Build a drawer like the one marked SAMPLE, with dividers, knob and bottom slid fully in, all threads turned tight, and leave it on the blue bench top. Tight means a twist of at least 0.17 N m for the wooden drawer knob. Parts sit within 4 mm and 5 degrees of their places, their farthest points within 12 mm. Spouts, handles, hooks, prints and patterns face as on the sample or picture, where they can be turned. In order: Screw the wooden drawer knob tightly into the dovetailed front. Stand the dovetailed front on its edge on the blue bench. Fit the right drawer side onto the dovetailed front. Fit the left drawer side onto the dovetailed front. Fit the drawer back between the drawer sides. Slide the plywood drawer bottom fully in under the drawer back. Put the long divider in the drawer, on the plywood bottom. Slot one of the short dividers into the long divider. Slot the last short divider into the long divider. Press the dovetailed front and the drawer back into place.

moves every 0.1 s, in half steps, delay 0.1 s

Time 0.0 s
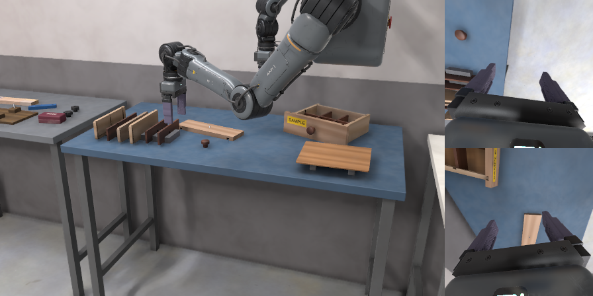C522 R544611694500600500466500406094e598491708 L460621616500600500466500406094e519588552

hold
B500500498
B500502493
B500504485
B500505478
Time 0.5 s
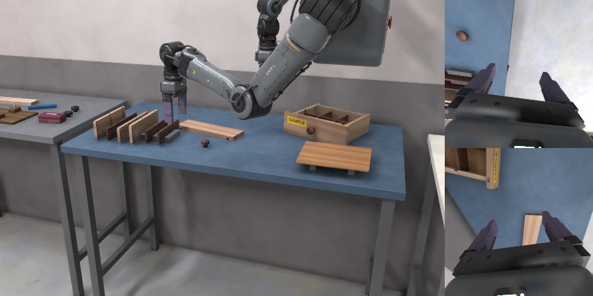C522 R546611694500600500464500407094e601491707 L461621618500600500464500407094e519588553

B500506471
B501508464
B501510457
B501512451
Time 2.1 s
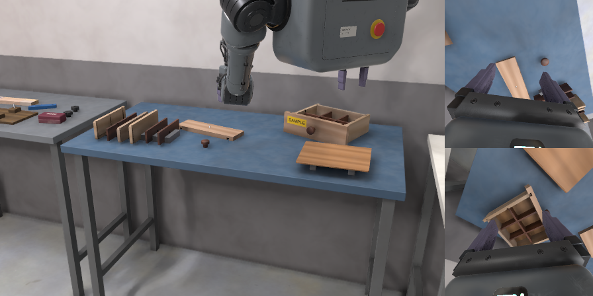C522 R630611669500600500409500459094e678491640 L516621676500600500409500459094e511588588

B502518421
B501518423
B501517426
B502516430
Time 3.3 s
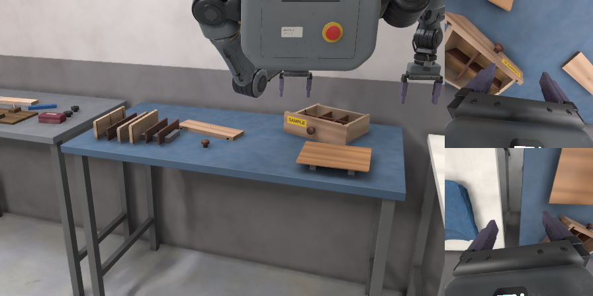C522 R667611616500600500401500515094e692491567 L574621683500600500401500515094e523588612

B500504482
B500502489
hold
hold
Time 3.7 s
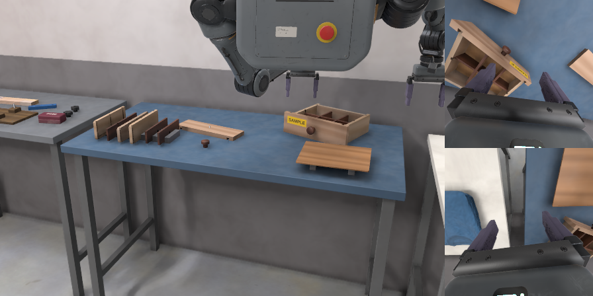C522 R668611612500600500402500519094e691491561 L578621683500600500402500519094e524588614

hold
hold
hold
R502502499503498501460 L494502500502496499461
R504504501506494500460 L485504499504490499500
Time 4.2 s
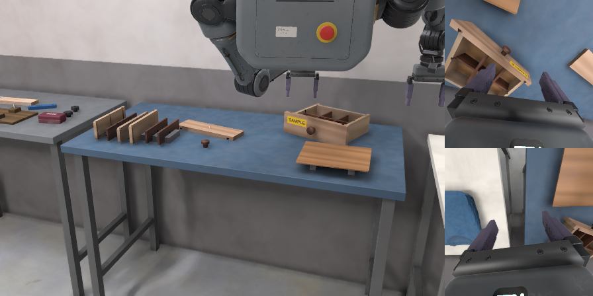C522 R668611612500600500402500518094e691492561 L578621683500600500402500518094e524589613

R508508499513488500460 L473510494506484498500
R513512500520484502460 L462514493507478496500
R515516500523480501463 L451518491507470496500
R513518502527476500500e509520438 L444520491509466495500
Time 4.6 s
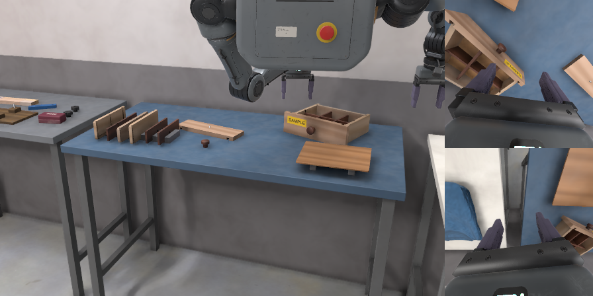C522 R671613612498599512400497508055e695497549 L571624681502600505400502503078e516594609

R514518504527476500500e501500451 L443520491508464493500
R513516502527476500500 L442520489508464493500
R513516502528476497500 L440520490506464494500
R511516501530478496500 L440522490504464494500
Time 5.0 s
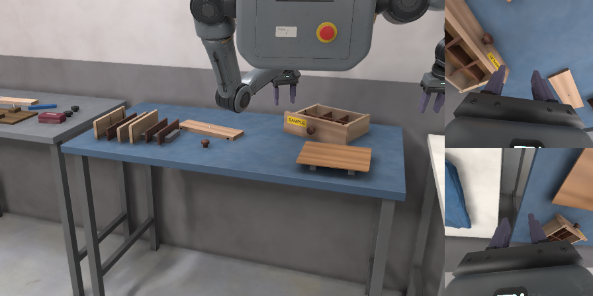C522 R674617613495595532401498488040e694496541 L558628679505599513403508476055e504601602

R509516501530478495500 L440522490504464492500
R508514504529478493500 L440520490504464492500
R506514504529480493500 L439520488502464493500
R503514503529480493500 L439522488500464494500
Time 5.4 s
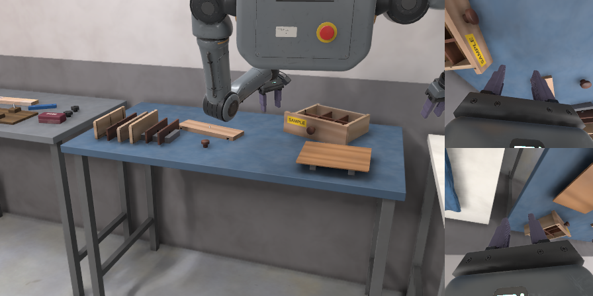C522 R675620614492586551404507472040e695498537 L545633677507598517414514450055e496604594

R499514504530480490500 L439522488500464494500
R496514506530482488500 L439520488500462494500
R491514505530482488500 L437522487498462494500
R489512506532482488500 L437522489496464493500
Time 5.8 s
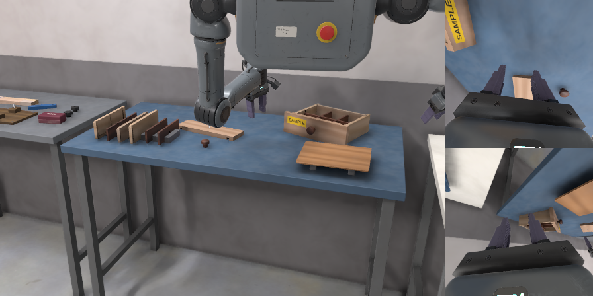C522 R675623615489573568410522462040e697506536 L531638674507598519433518428055e490606586

R485512507531484486500 L439520488496464493500
R478512509531486486500 L439520486494464496500
R468512510531486486500 L437522487493464498500
R458510512531488486500 L439522486493464498500
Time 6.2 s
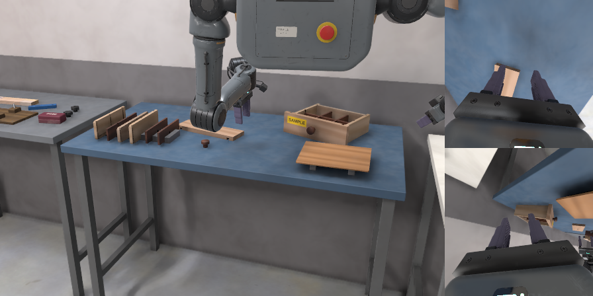C522 R671626616487556582419541458040e698521534 L517642671506598517457518411055e487607581

R446510515529490484500 L439520486492464496500
R432510518529490484500 L439522486491464497500
R418508520527492485500 L439520488491464499500
R410508521521494487500 L439520486490464501500
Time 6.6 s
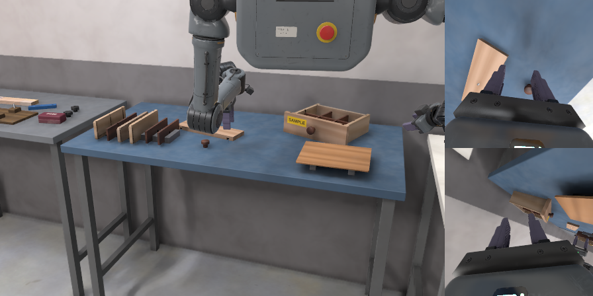C522 R658628620485539591428559463040e696540531 L503647668505599512484513402055e485607579

R412506520514494491500 L440520484488464502500
R424502518511496494500 L443520485488466502500
R445500513507498496500 L448518487490470501500
R465500507 L456516489492474502500
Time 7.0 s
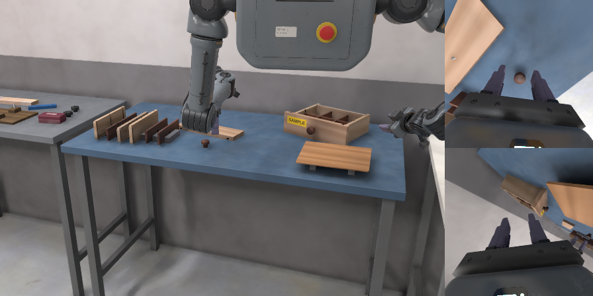C522 R639629624484529594433567468040e691555530 L490652665502600504511504401055e481607579

R484500503 L470510493494480502500
L482506495494488502500
L491502499
hold
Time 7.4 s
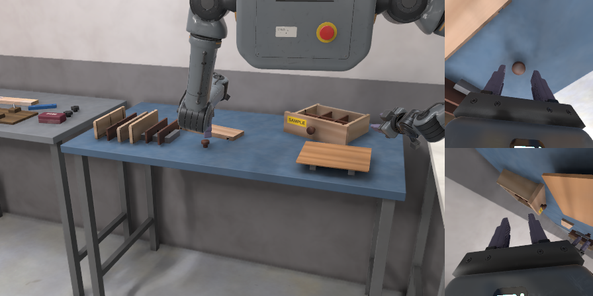C522 R636629625484529594434568468040e691556530 L484654664500600500524500403055e478606580

hold
hold
L500510500
L499520498
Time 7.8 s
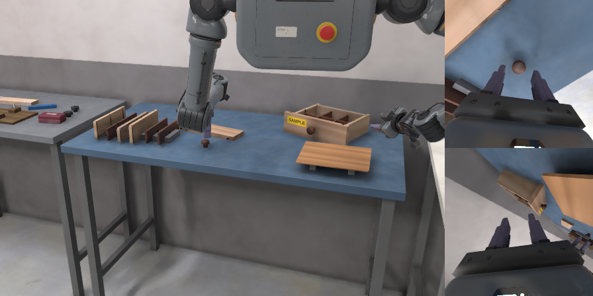C522 R636629625484529594434568468040e691556530 L483654664500600500523500403055e479607580

L499534498
L498542501
L500536500
L499524498
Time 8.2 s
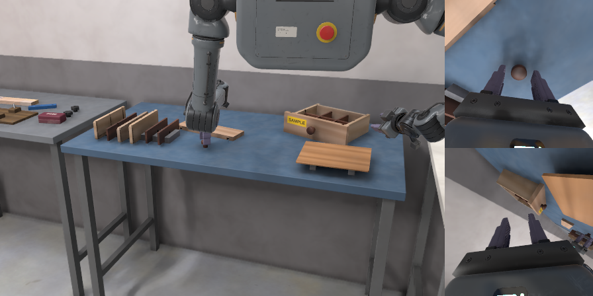C522 R636629625484529594434568468040e691556530 L483662664500600500523500403055e486607579

L499512498
hold
hold
L501498502501500502475
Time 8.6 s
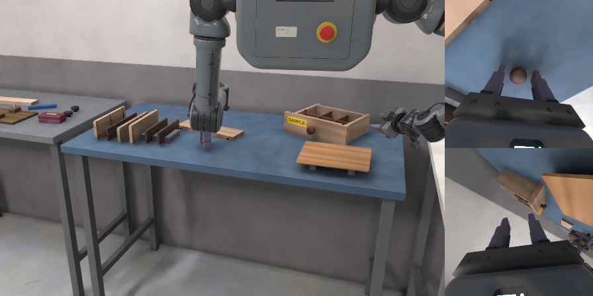C522 R636629625484529594434568468040e691556530 L483664663500600500523500403055e487608579

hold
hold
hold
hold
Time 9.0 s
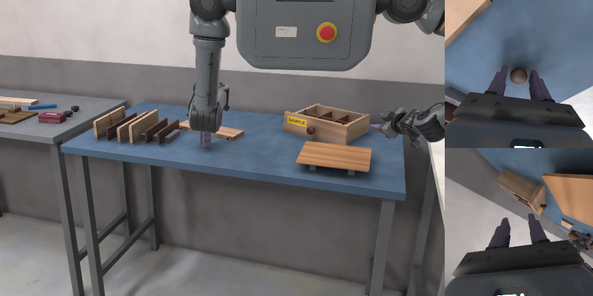C522 R636629625484529594434568468040e691556530 L483664663499600500523500403033e487608579

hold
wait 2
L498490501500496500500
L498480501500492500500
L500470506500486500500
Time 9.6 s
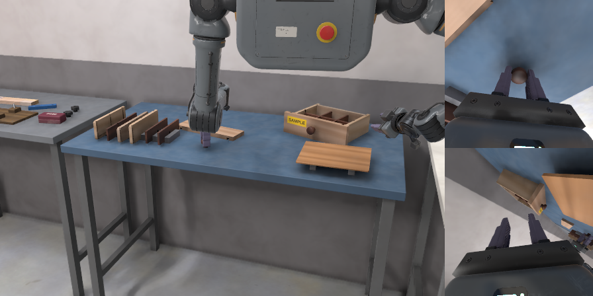C522 R636629625484529594434568468040e691556530 L483662664499600500526500403032e485607579

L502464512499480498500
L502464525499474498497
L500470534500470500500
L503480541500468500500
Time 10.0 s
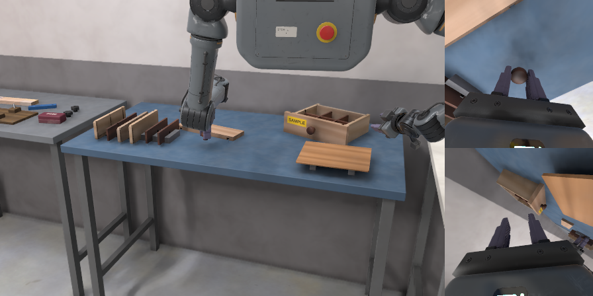C522 R636629625484529594434568468040e691556530 L483655667500600500542500409033e479606585

L504486545500466500500
L503490547500464500500
L503494547500466500500
L505494547502466499500
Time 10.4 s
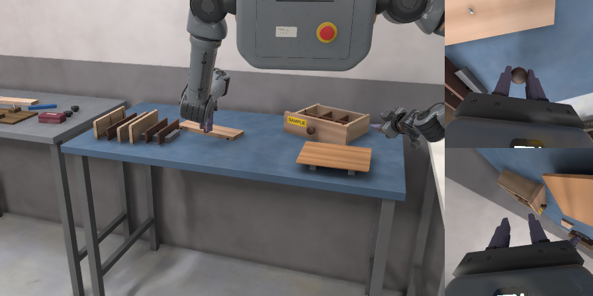C522 R636629625484529594434568468040e691556530 L484652678500600500564500424032e481603597

L505494547502466499500
L503496547500464500500
L503498549500464500500
L503500549500466500500
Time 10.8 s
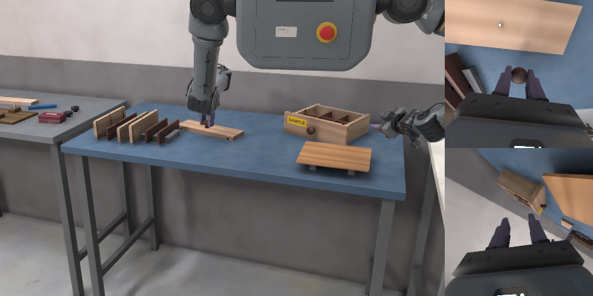C522 R636629625484529594434568468040e691556530 L485651688500600500583500444032e487598608

L505500547500466500500
L503500547501464502500
L503502547501464502500
L502504546500466500500
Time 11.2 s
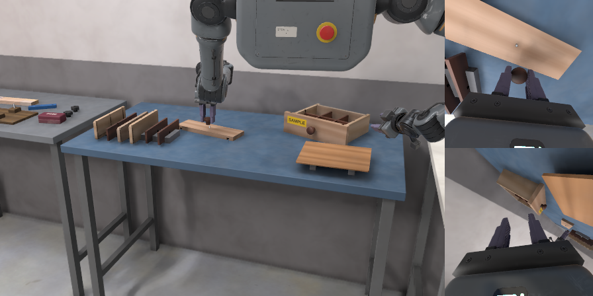C522 R636629625484529594434568468040e691556530 L486651699500600500595500469032e495591620

L503508541500468500500
L505510534501472502500
L504512524501478502500
L500512515500486500500
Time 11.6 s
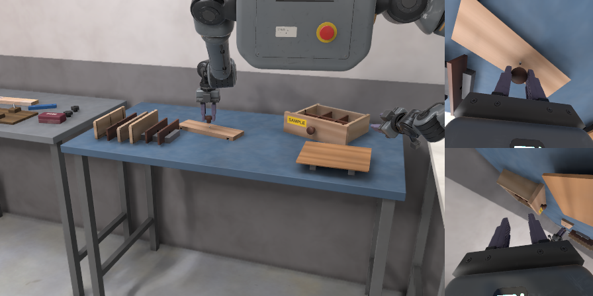C522 R636629625484529594434568468040e691556530 L487653708500600500600500492032e501583629

L500508506502492499500
L501504502
L500502500500500500500
L500500500
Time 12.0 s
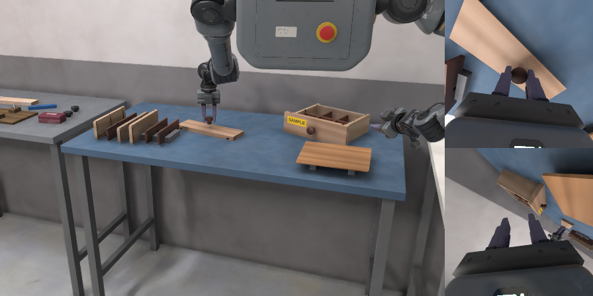C522 R636629625484529594434568468040e691556530 L487655709500600500600500497032e502582630

hold
hold
L501506497500500500495
L501512496
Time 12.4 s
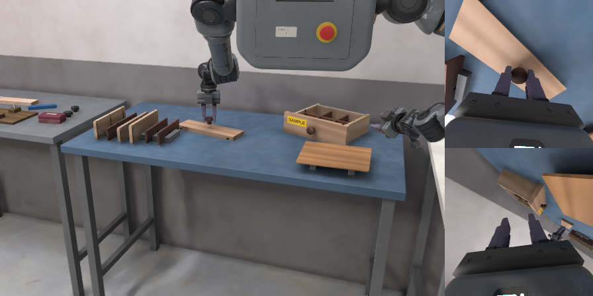C522 R636629625484529594434568468040e691556530 L487655709500600500600500497032e502582630

L501516496
L501516497
L501512502500500500504
L500510500500508500500
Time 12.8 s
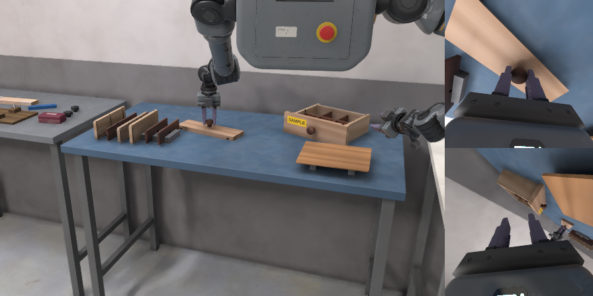C522 R636629625484529594434568468040e691556530 L487658708500600500600500497032e502582629

L499510498500544500500
L499510498500584500500
L501510497500600500500
L501510497500604500500
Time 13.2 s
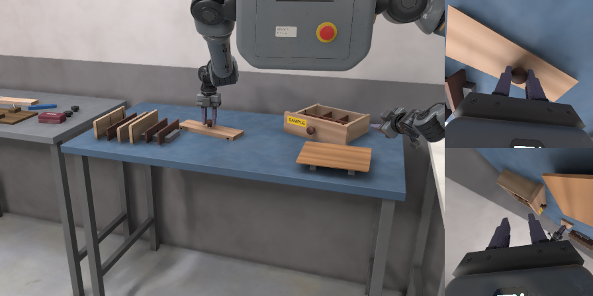C522 R636629625484529594434568468040e691556530 L487658709500600500590500456032e500586626

L501510496500606500500
L501510496500604500500
L501510496500604500500
L501510496500606500500
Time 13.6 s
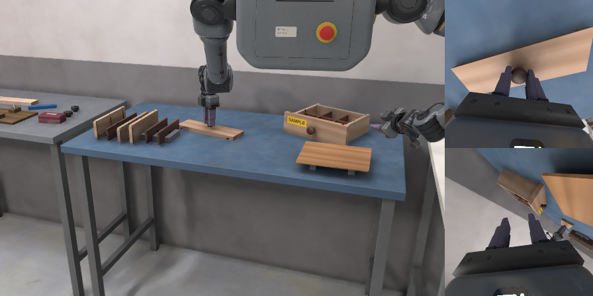C522 R636629625484529594434568468040e691556530 L487658709500600500532500405032e495590621

L501510496500604500500
L500510494500604500500
L500510494501606502500
L500510494501604502500
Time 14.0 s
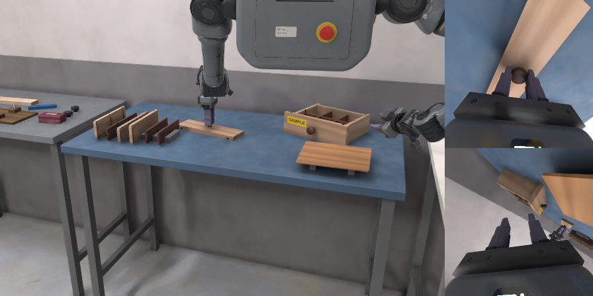C522 R636629625484529594434568468040e691556530 L487658709500600500454500411032e492592619

L500510494500604500500
L500510494500606500500
L498510494500604500500
L498508494498604501500e476492510
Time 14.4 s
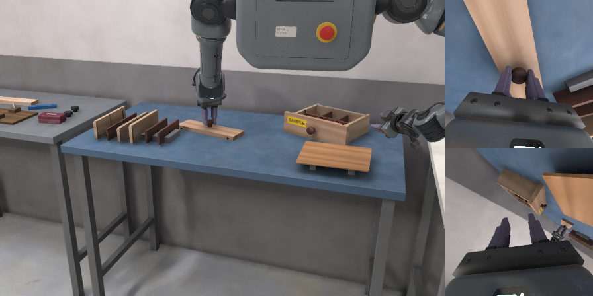C522 R636629625484529594434568468040e691556530 L487658709500600501404500471032e489592619

L498508494498606501500e475488514
L498508494498604501500e475484514
L498508494500604500500
L498508494500604500500
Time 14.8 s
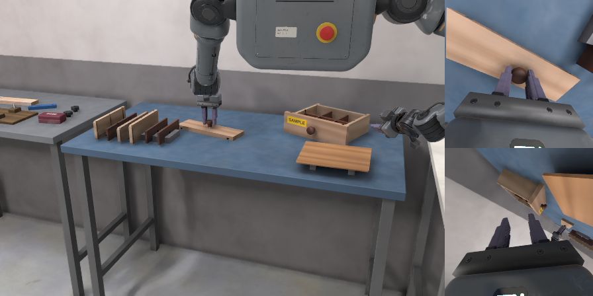C522 R636629625484529594434568468040e691556530 L487658709500600501412500548032e484588623

L498508494499604503500
L498508494499606503500
L496508495501606502500
L496508495501604502500
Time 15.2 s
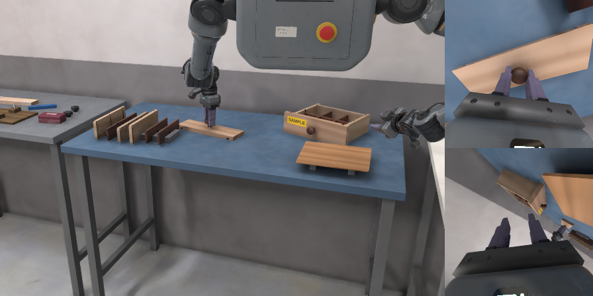C522 R636629625484529594434568468040e691556530 L487658709500600500473500596032e479582628

L498508494501604502500
L499508496501604502500
L499508496500604500500
L497508497500604500500
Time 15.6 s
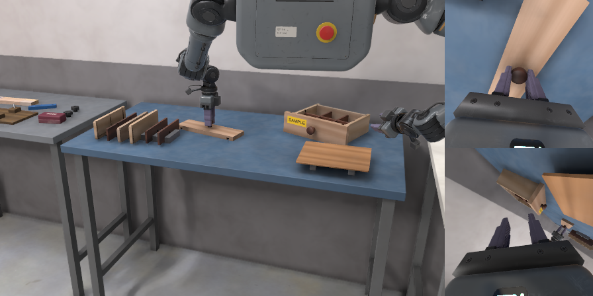C522 R636629625484529594434568468040e691556530 L487658709500600500550500587032e475576633

L497508497501604502500
L499508496501604502500
L499508496500604500500
L499508496500598500500
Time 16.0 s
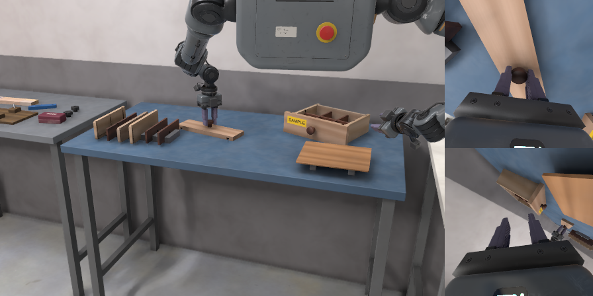C522 R636629625484529594434568468040e691556530 L487658709500600500597500525032e474571636

L499508496500562500500
hold
hold
hold
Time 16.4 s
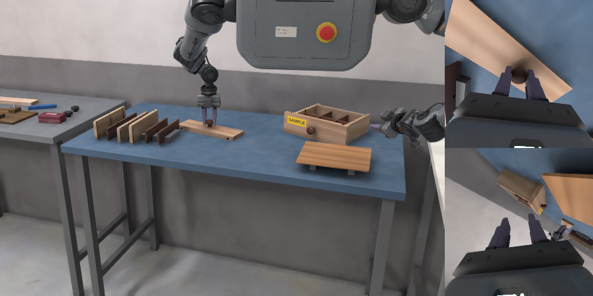C522 R636629625484529594434568468040e691556530 L487658709500600500599500489032e473570637

L499508496500502500512
hold
L499508496500500500500
hold
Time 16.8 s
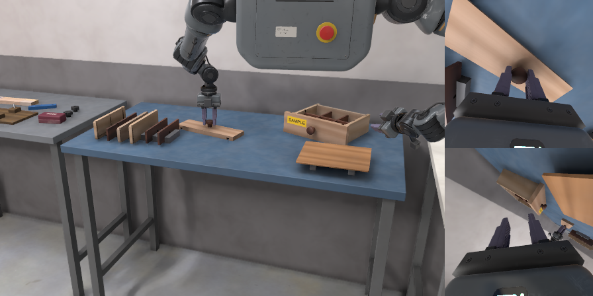C522 R636629625484529594434568468040e691556530 L487658709500600500599500488034e473570637

hold
hold
L499496504500492500500e503504497
L500492506500478500500
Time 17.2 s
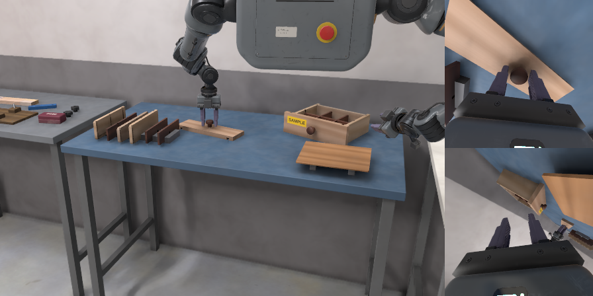C522 R636629625484529594434568468040e691556530 L487659709500600500600500491044e473570637

L501492504500454500500
L501496504500424500500
L500500500500406500500
L501500497500400500500
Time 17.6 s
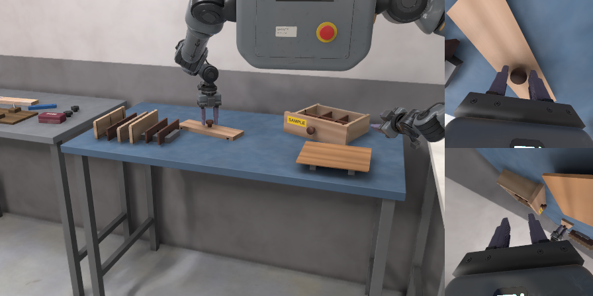C522 R636629625484529594434568468040e691556530 L487658709500600500591500542044e474572635

L500500500500398500500
L500500500500398500500
L500500500500400500500e513528481
L500502500498400501500
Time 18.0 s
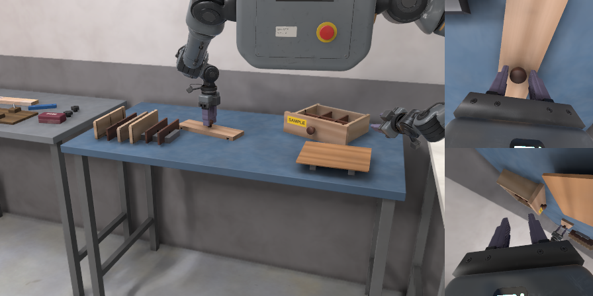C522 R636629625484529594434568468040e691556530 L487658709500600500534500594044e476577632

L500502500500400500500
L501500502501400502500
L499500498500400500500
L500500500500398500500
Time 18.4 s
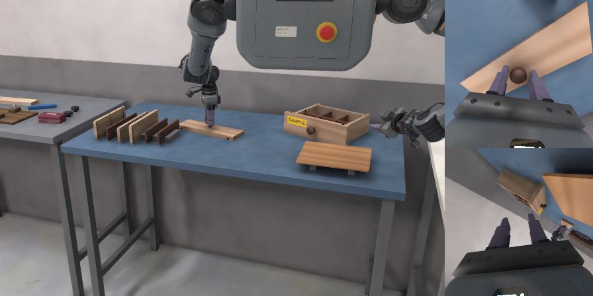C522 R636629625484529594434568468040e691556530 L487658709500600500458500591044e480583627

L500502500500400500500
L500500500500400500500
L500500500501400502500
L502500499501400502500
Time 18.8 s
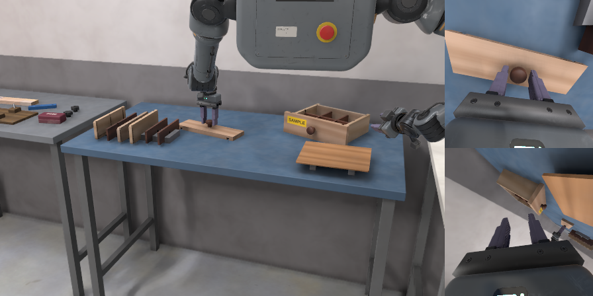C522 R636629625484529594434568468040e691556530 L487658709500600500406500534044e484588623

L500500500500400500500
L500500500500400500500
L501500502500402500500
L502500499500402500500
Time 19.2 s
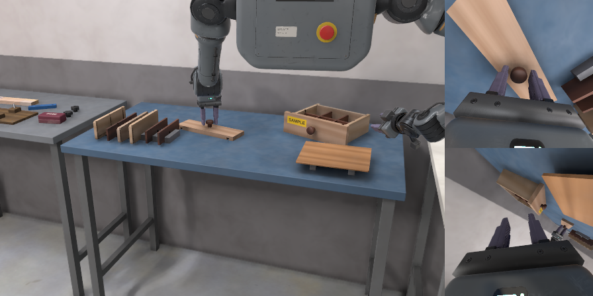C522 R636629625484529594434568468040e691556530 L487658709501600500409501458044e489591620

L500500500501400502500
L500500500501400502500
L500500500500400500500
L498500501500400500500
